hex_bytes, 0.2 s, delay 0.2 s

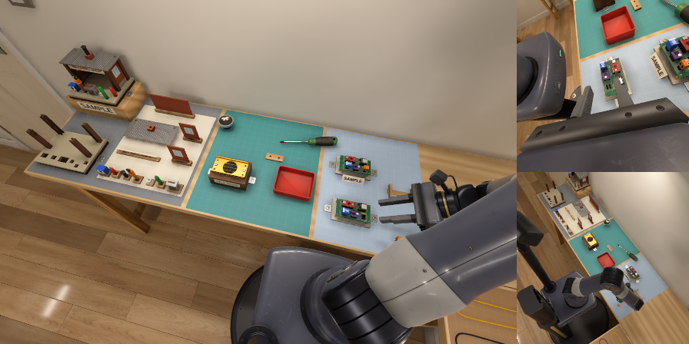R 336 607 234, -74 66 13, 22 6 97, 40. Base. Head 14 60. Camera 706, 0 86 50, 100 0 0

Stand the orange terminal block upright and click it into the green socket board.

65579074871280C85AA31800800800800800
